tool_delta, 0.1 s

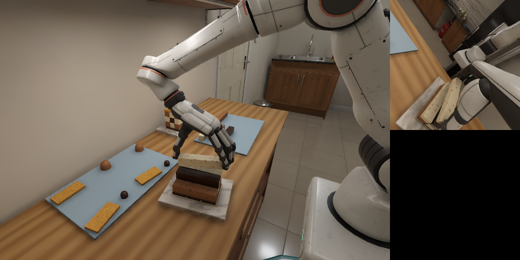R 24 368 501, 0 99 -14, 98 -2 -17, 136, tips 21 -22 172, 30 145 178, 6 142 178, -18 139 172, -39 140 150. Base. Camera 509, 0 47 88, 100 1 0

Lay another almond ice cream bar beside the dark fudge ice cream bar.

R460489516502498513493t500504501i499499500m501494500r500500500l500500500 B500500500
